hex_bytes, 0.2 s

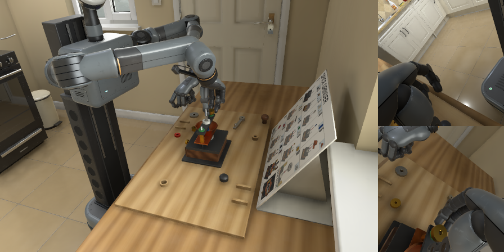R 43 456 851, -5 99 -13, 49 14 86, 29, tips 17 24 124, 26 70 124, 6 70 125, -13 40 67. L -58 559 1092, 0 100 1, 78 -1 63, 30, tips 17 -15 108, 27 -78 109, 6 -44 74, -13 -40 66. Base. Camera 610, -3 52 85, 100 7 0

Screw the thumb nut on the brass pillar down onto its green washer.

7F77FF8008027F32B6B23800800800800800800800800800800800800800800800800800800AFE800800800800800800800800800800800800800800800
